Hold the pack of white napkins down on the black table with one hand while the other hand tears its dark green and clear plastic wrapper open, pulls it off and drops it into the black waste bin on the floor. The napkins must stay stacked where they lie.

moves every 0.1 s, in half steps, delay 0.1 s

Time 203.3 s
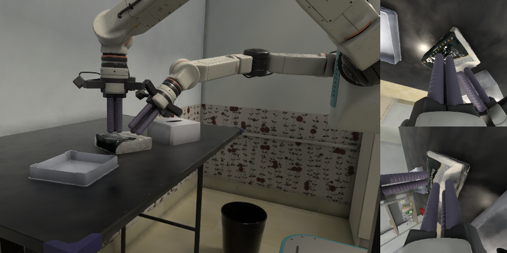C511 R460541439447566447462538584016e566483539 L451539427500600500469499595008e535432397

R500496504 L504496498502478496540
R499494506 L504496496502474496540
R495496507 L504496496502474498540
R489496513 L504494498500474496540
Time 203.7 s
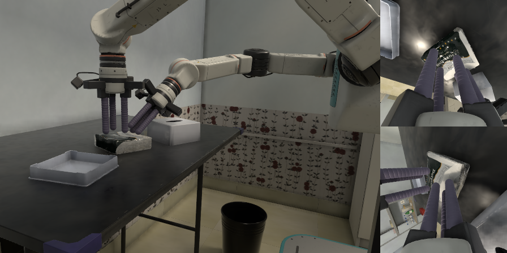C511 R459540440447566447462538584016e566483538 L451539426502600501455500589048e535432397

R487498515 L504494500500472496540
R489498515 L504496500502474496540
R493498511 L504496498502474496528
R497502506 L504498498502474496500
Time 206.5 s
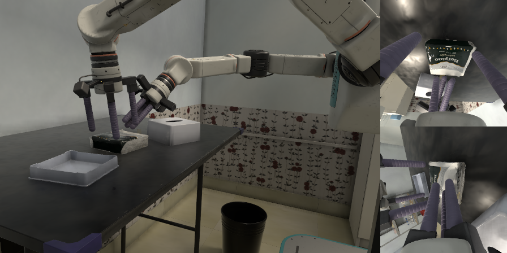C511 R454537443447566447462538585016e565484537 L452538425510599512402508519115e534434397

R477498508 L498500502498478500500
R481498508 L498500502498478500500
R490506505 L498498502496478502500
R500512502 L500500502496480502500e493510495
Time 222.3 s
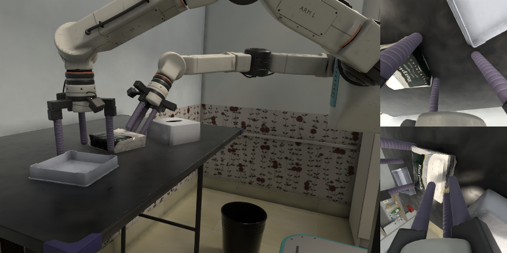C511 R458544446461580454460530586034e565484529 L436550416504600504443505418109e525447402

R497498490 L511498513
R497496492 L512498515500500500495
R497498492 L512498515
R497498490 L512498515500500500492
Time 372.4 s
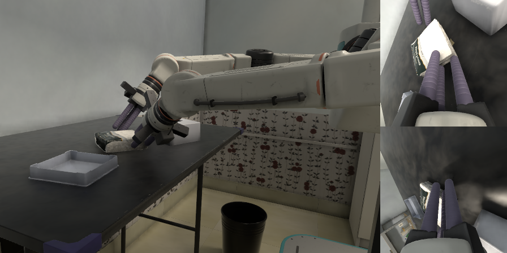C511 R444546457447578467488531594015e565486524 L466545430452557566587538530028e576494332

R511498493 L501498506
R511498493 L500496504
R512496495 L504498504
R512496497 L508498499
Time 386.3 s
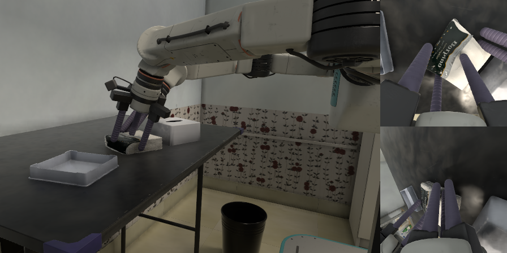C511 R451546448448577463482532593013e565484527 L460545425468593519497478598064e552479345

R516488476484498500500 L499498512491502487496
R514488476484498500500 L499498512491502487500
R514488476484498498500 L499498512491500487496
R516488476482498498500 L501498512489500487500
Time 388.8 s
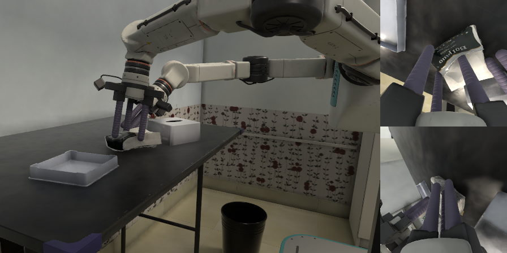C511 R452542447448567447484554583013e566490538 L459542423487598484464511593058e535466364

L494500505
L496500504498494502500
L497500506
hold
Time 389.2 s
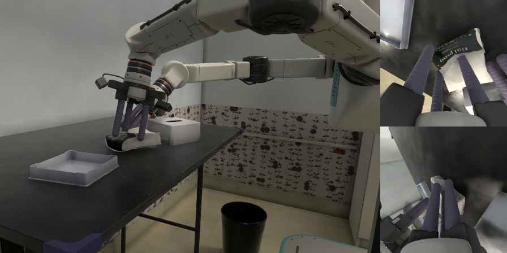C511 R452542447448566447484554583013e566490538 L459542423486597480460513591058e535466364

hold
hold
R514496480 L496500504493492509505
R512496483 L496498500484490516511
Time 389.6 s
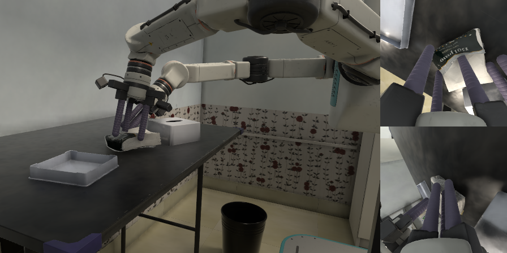C511 R452542447448566447484554583013e566490538 L459542423484596478458514590058e535466365

R509498489 L496498500484492518500
R506502495 L498500496488494517516
R500502502 L501502494491498513500
R493498509 L505504491497500508505
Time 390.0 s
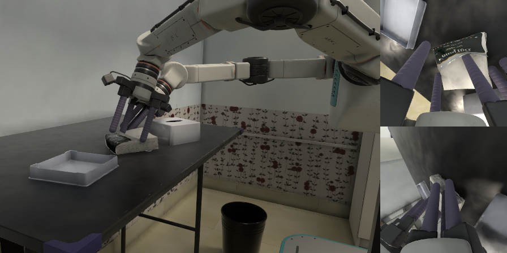C511 R452543448449566445484555582014e566491538 L459541422473591468455517587076e535464365

R487492515500496500500 L505504489498502504500
R486488520504496502500 L505502487498504500500
R491490513 L505502491
R498494504500498502500
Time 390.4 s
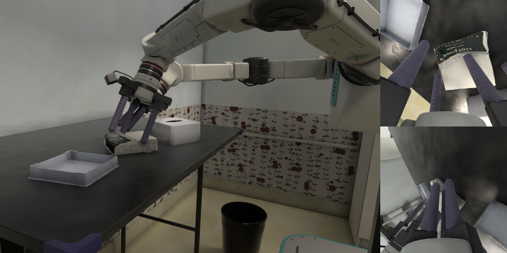C511 R449542451450567445482554582015e566491536 L459541420471590469456516589081e537465363

hold
hold
hold
hold
R508488503502496500500 L498502496496516498500
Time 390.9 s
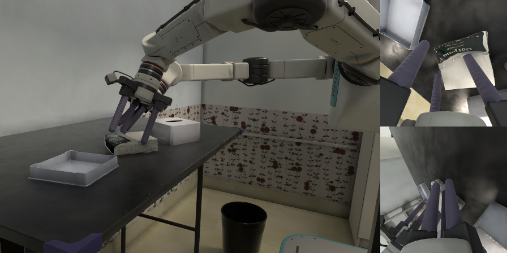C511 R449541451450567445481554582015e566492536 L459541420471590469456516588081e537465363

R517480504504490502500 L489500493492532501500
R526478499506484503500 L487500493490538503500
R533482493507480505500 L487500495490538503500
R538488482507478505500 L488498497490538503500
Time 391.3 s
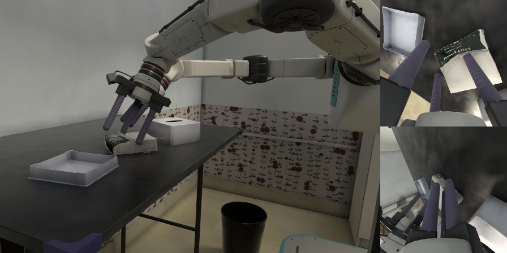C511 R453538450455568442471550582015e566489540 L456540419461588473480521596081e539466359

R540496474507480507500 L486498497488538503500
R539502464507484505500 L486500499488538503500
R534506462506488503500 L486500501490538503500
R527510465506492503500 L486498501490538503500
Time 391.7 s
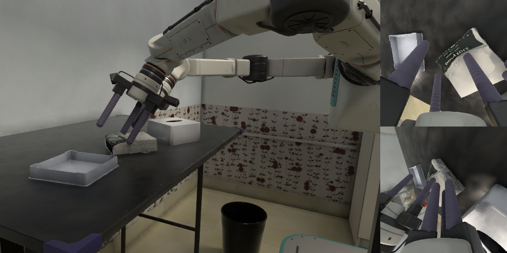C511 R461538443459569440458544580015e566489540 L452540419452585479507527596081e542468355

R518514476504496502500 L488500501490536503500
R511518487502496502500 L492500503494522501500
R506518495
R504512500500498502500 L502502500498502500500
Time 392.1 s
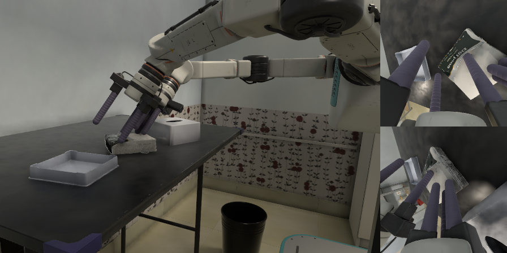C511 R463542439460570441455541579015e566490539 L450539420448584485522530593081e544469353

R504508500500500500497
L502504498498500500500
hold
hold
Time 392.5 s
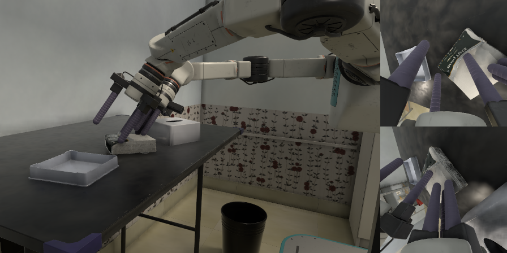C511 R463542440459570441455541579011e566490539 L450539420447584485522531592081e544469353

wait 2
R504512498
R504518496502500498500
R504524496
R503528494502500496500
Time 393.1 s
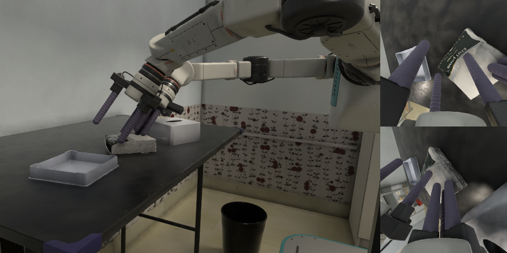C511 R463542440459570441455541580011e566490538 L451539420447584485522531592081e544469353

L498502496498500500500
R503526494502498496500 L497502492496498502500
L495502492496498504500
R506526495 L495502490496498504500
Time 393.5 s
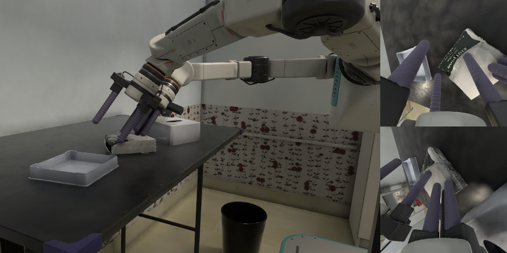C511 R463543440459570442455540580011e566490537 L450539419446583484521532592081e544469353

L495502488496496504500
L495502488496496504500
L495502488496496504500
L493502489
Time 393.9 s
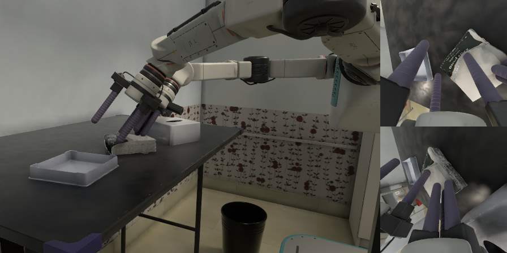C511 R463543440459570441455540580011e566491538 L450539418444581482519534592081e544469353

L495502490496498502500
hold
L497502494
hold
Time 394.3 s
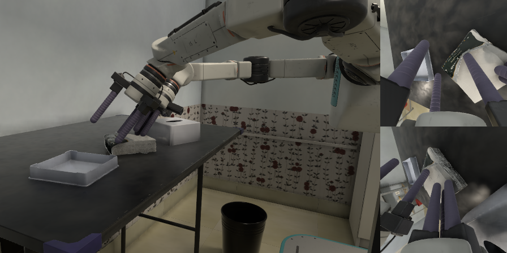C511 R463543439459570441455540580011e566491538 L449538417443580481518535592081e544469353

hold
R506530495 L493500493494500505500
R506532495 L491498489491502509500
R506532495 L489496487489502511500
L489496487489502511500
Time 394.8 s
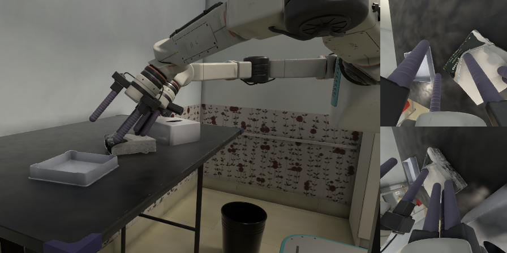C511 R463543439459570441454540580011e566491538 L448538416439576479518540590082e545469353

L487496487489504511500
L487496487489504513500
L487496487491502513500
L489496487491502511500
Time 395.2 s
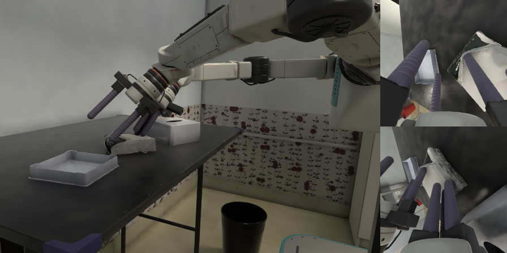C511 R463543439459570441454540579011e566491538 L447537415432570477518546587082e545470352

L491498489
L493498493496498504500
hold
L493500493498498502500
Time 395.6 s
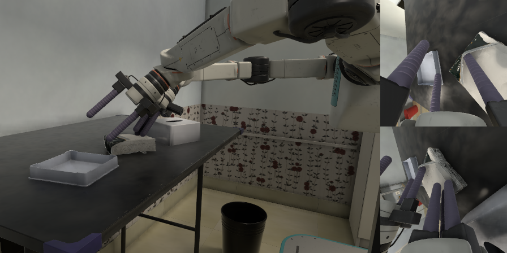C511 R463543439459569441454540579011e566491538 L446536415430567476518549585082e545470352

hold
L495500492
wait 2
L489500489496498502500
L484498484492498503500
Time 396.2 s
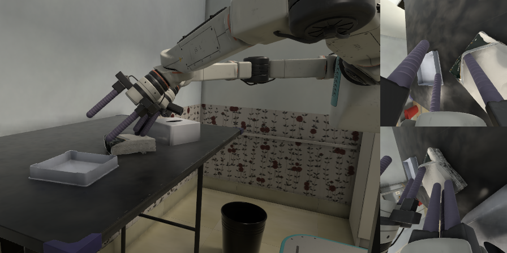C511 R463543439459569441454540579011e566491538 L446536414430567476519549585082e545470352

L482498482492496503500
L482498482492496503500
L482498482492498505500
L480496480492496505500
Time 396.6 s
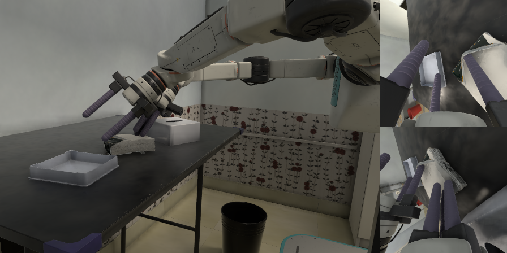C511 R463543439459569441454540579011e566491537 L444536412430566473519553583082e545469353

L478496478492496505500
L480498480492496505500
L484498484
hold
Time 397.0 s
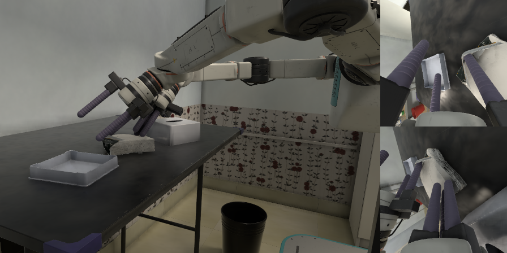C511 R463543439459569441454540579011e566491537 L441536410429564471518556581082e544469354

L491496489496496502500
Le494504505
hold
hold
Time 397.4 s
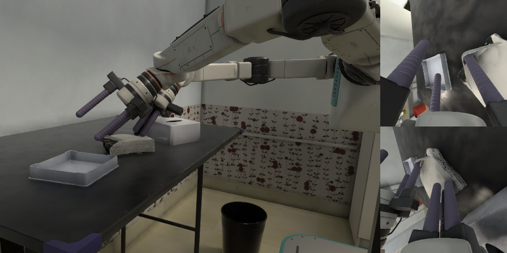C511 R463543439458569441454540579011e566491537 L441536410429564471519557580082e544470354

hold
L487498487494498505500
L480498486492498503500
L478496484492498501500
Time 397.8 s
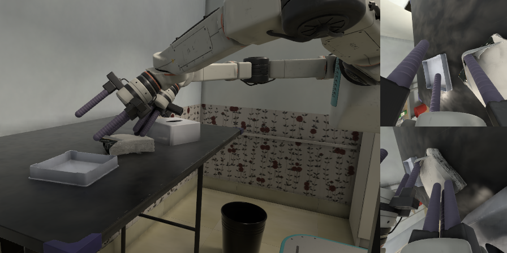C511 R463543439458569441454540579011e566491537 L440536410429564470519559579082e543469354

L478496484490498501500
L478496482490498503500
L478498482490500503500
hold
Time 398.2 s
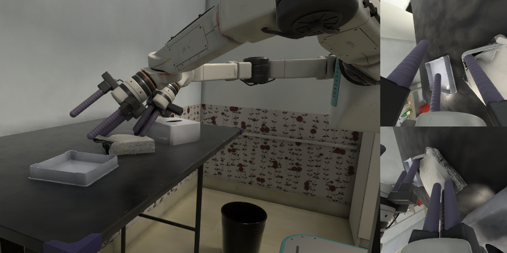C511 R463543439458569441454540579011e566491537 L437536408429563468522562575082e542468356

L489498489
hold
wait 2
L485500487494498503500
L478502486490498503500
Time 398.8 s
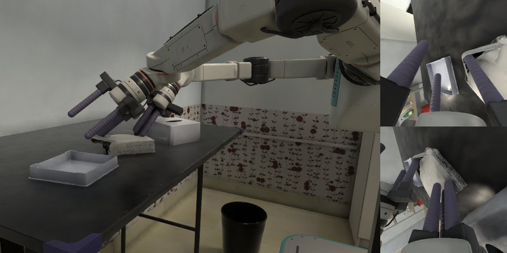C511 R463543439458569441454540579011e566491537 L437536408429563468522563575082e541468356

L476502486490498503500
L476500486490500501500
L476500484490500501500
L474502485490500503500
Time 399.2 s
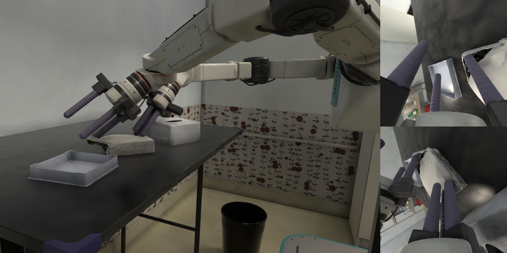C511 R463543439458569441454540579011e566491537 L434536408430563466525566571082e540467359

L474502485490500503500
L474502485488500503500
L478502484
hold
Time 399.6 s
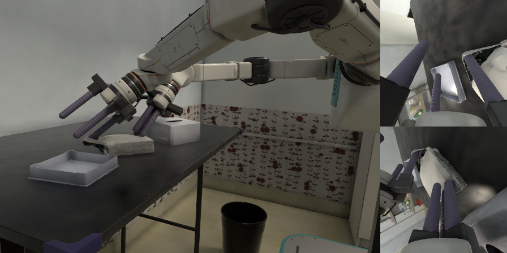C511 R463543439458569441454540579011e566491537 L431537408430562466529569567083e538466360

hold
R508528501503502492500
R508524503503504490500 L486500483
R508520503
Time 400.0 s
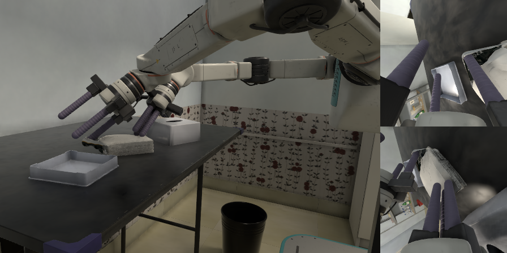C511 R462543439458569441456541580011e566491537 L431537408430563466529569567083e538466360

R508518501501502490500
R508516503 L484500484
L480500482
L476500480494496505500
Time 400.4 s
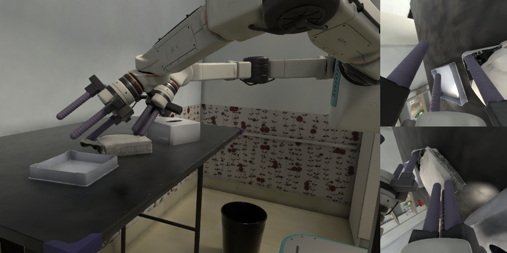C511 R462542438459569441457542580011e566491537 L429537407430562466528569567082e538466361

L476500482
L478502484
R508512503502500496503 L483500488494498505500
hold
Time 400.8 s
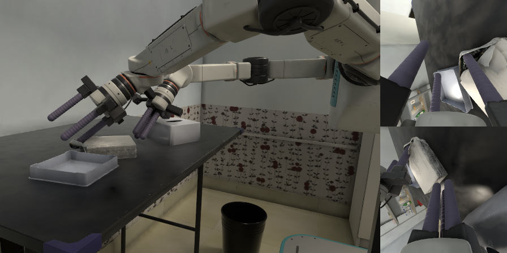C511 R463545438461571441458543580012e566491537 L425538404430561464527570566081e537466362

hold
hold
R502498502
L502498500
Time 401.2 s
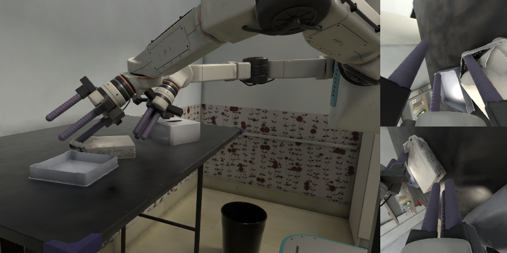C511 R463545439461571442458543580014e566491537 L425537404429560463527571565081e537466362

hold
hold
R504496502
hold
R502496502
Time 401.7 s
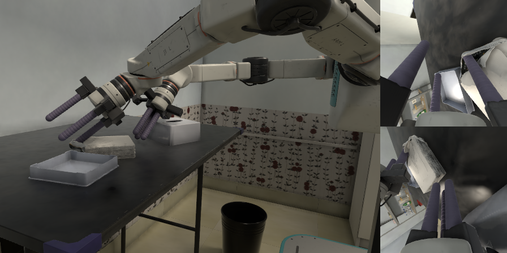C511 R463545439461571442458543580014e566491537 L425538404429560463527571565081e537466362

R504484504502498500500
R509468509502494500500
R517462524500492498500e500482518 L508498503
R520464538497492494500e505482534 L513498505
